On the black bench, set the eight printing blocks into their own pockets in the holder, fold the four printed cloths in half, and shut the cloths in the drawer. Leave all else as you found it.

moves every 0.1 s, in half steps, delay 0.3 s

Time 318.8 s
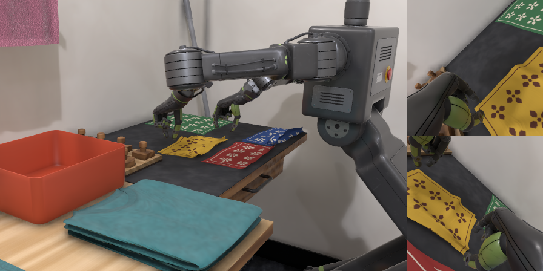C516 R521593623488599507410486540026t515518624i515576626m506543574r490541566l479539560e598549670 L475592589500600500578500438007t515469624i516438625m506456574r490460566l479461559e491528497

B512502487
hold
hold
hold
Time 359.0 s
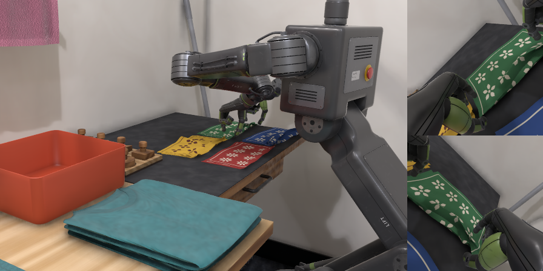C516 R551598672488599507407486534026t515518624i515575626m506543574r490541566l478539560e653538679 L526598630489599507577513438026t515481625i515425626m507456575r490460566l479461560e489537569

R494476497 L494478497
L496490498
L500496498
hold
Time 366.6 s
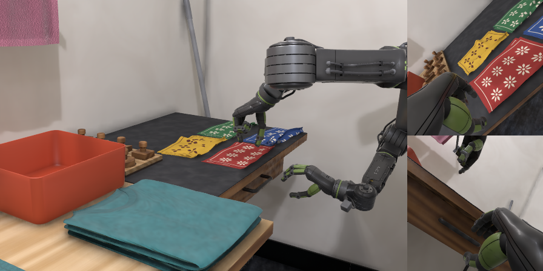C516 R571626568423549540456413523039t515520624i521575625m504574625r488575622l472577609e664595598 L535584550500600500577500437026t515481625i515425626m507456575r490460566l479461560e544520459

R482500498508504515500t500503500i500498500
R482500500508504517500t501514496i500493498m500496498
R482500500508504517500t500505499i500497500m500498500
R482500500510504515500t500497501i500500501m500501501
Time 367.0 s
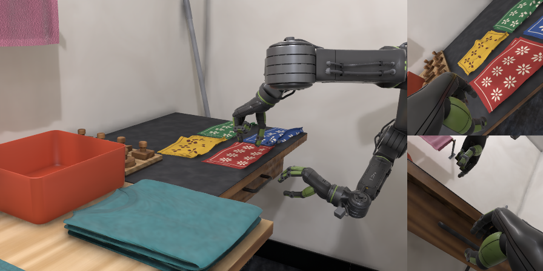C516 R567626567419539544466408518027t515526624i521569625m504568625r488568622l472571609e660596593 L535584550500600500577500437026t515481625i515425626m507456575r490460566l479461560e544520459

R482500502508502515500m500502501
R479502508505502509500e484498468
R475504511e487498476
R478504512e486494486
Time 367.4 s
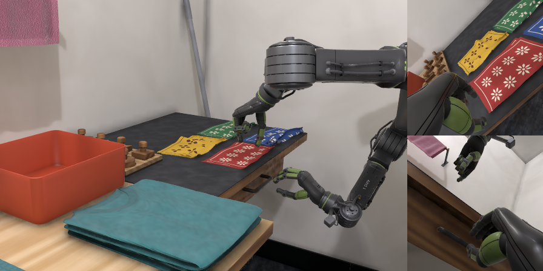C516 R562626567416525549478403512019t515532623i521565625m504566625r488567622l472570609e654596585 L535584550500600500577500437026t515481625i515425626m507456575r490460566l479461560e544520459

R485502510
R493500507
hold
hold
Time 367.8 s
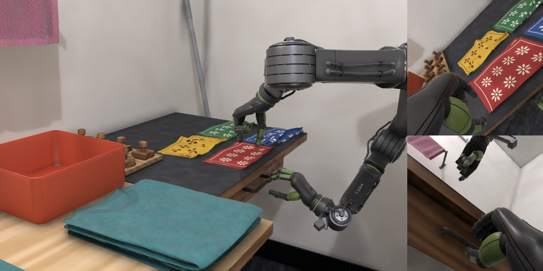C516 R557627569416520550482402510024t515527625i521567626m504567625r488567622l472570609e650595580 L535584550500600500577500437026t515481625i515425626m507456575r490460566l479461560e544520459

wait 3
R502498498
hold
R502498498
hold
hold
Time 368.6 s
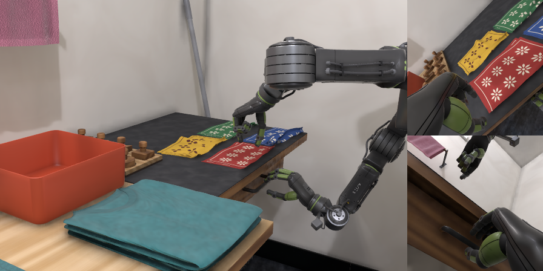C516 R556627570416521550482402510024t515527625i521567626m504567625r488567622l472570609e649595579 L535584550500600500577500437026t515481625i515425626m507456575r490460566l479461560e544520459

hold
Re487494507
Re478490512
R500496500e479488510
Re481488506
R498500502
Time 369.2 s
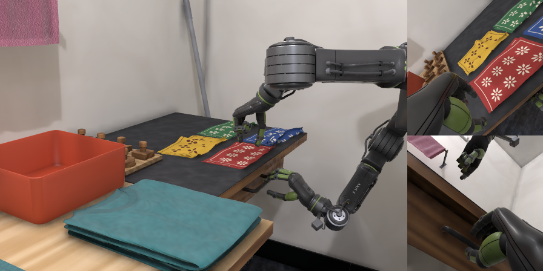C516 R556627570416521550482402510024t515527625i521567626m504567625r488567622l472570609e648594579 L535584550500600500577500437026t515481625i515425626m507456575r490460566l479461560e544520459

R495502505e486494498
R493500507e488494499
R491498507
R493500505
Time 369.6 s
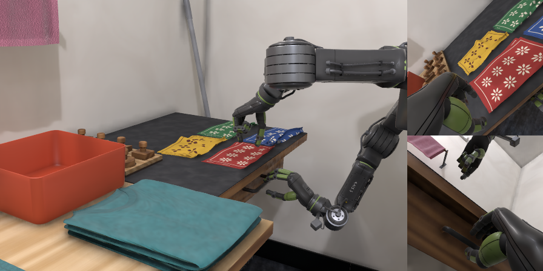C516 R555627570416521550482402510024t515527625i521567626m504567625r488567622l472570609e644592581 L535584550500600500577500437026t515481625i515425626m507456575r490460566l479461560e544520459

R493502505
R493500505
R493500507
R493500505
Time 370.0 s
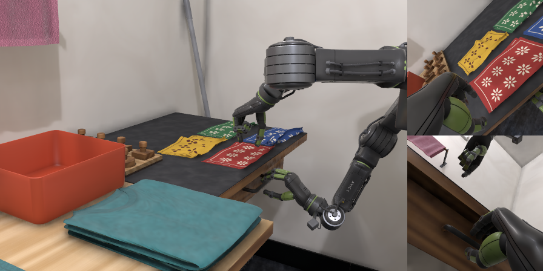C516 R553627571416521550482402510024t515527625i521567626m504567625r488567622l472570609e642591580 L535584550500600500577500437026t515481625i515425626m507456575r490460566l479461560e544520459

R496500503
hold
R502498502
hold
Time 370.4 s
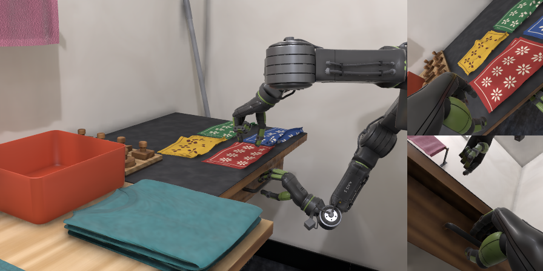C516 R551628572416521550482402510024t515527625i521567626m504567625r488567622l472570609e641590578 L535584550500600500577500437026t515481625i515425626m507456575r490460566l479461560e544520459

hold
Rt500506500i500494500m500495500r500495500l500495500
hold
Rt500506500i500493500m500495500r500495500l501494500
Rt500505500i500493500m500495500r500495500l501494500
Rt500505500i500493500m500495500r500495500l500494500
